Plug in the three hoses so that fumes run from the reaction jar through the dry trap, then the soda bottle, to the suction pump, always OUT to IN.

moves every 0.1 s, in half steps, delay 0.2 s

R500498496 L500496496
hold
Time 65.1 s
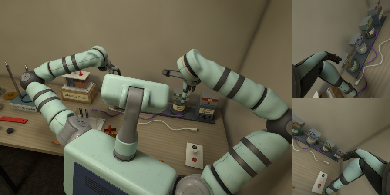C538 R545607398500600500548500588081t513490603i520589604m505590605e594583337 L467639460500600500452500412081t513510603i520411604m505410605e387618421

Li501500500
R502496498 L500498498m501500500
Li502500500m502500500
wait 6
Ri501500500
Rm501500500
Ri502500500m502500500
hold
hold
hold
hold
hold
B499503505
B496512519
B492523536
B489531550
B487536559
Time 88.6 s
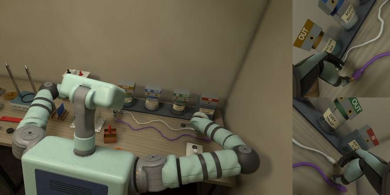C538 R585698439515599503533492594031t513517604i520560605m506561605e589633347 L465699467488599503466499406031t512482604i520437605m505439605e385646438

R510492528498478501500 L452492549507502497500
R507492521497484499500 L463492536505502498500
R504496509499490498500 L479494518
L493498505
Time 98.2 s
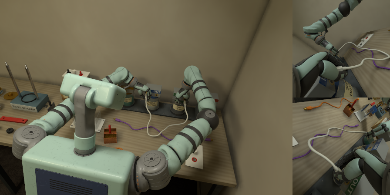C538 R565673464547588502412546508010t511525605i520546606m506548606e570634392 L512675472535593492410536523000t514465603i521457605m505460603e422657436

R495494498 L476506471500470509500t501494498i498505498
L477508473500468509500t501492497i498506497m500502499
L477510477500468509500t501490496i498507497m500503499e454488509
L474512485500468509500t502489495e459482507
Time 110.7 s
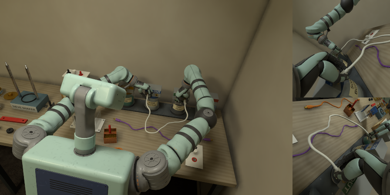C538 R565673466546588504412546506010t512525605i520546605m505548606e568635394 L513672474536593499408536518010t512474605i520453606m506451606e420656437

R500498504t502519494i498491497 Lt501486496i499506498
Rt502520493i497490496m500489495 Lt501484495i498507497m499509495
hold
R498498501 Lm499509496
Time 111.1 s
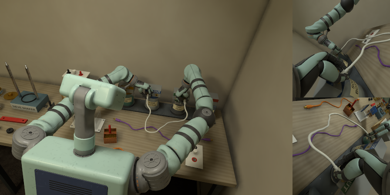C538 R565673466547588504412546506009t513526605i521546606m505548606e567635395 L513673475536593499408536518010t513474605i521453606m506451605e421655437

hold
hold
R500498504t502523491i498487494m497487493 L496498506t501482494i498509497m499511495
R501498506t503531485i496483492m497483490 L495498509t502473488i497513494m499515492
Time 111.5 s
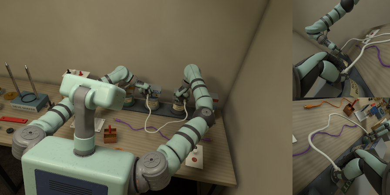C538 R565673466547588504412546506009t513526605i520547606m507548606e567635395 L513673475536593499408536518010t513474605i520453605m506451605e421655437

R501498508t503532485 L495498509t503468485i497515493m498517490
R501498506t503533484 L493498510
R501498506m499483491 L494500511m495517490
R500498511 L494502511t504466484m496517492
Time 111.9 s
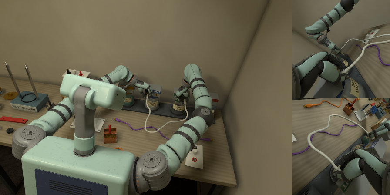C538 R566673468547588504412546506008t514526605i524545605m505548606e566635396 L513673476536593499408536518008t513473605i523454605m508451605e422655437

R501500513 L493502514
R501500513t502534483i491484493m498482490 L492504517
hold
Li491516493m498520490
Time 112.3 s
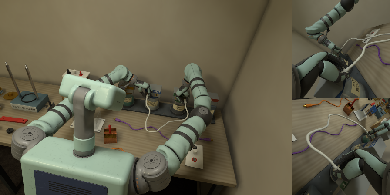C538 R566672468547588504412546506008t516527605i525546606m506548606e564635398 L512673477536593499408536518008t515472605i525454605m506450606e423655436

hold
hold
hold
R500498511 L494502516
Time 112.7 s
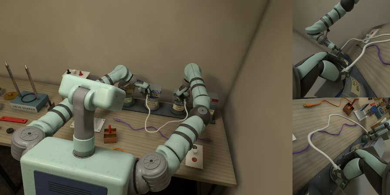C538 R566673468547588504412546506008t516528604i524547606m505549606e563635398 L512673477536593499408536518008t516471605i525452606m504449607e423655436

R501498513 L495502518
R500498515 L493502518
R501500517 L494502520
R502498514 L494502520
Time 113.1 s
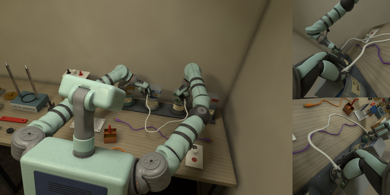C538 R566672469546588504412546506008t516528604i524547606m505549607e562635400 L512673477536593499408536518008t517470605i525451606m504448607e424654436

R501498513 L494502520
hold
R499500513
hold
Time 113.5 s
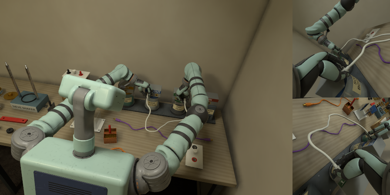C538 R567672470546588504412546506008t517529604i525548607m505550607e561635401 L512673478536593499409536518008t517470605i526451606m504448607e426653436

hold
hold
R500498509 L494502511
R500498504 L494502507
R498500501 L495502502
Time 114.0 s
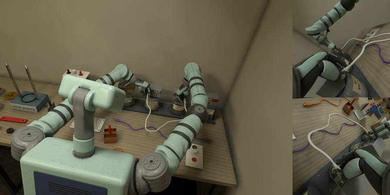C538 R566672470547588504412546505008t517529604i525548607m505550607e561635401 L512673478536593499408536518008t517470605i525451606m504448607e426653436

R497498499 L495500498
R497498499
L496500500
hold
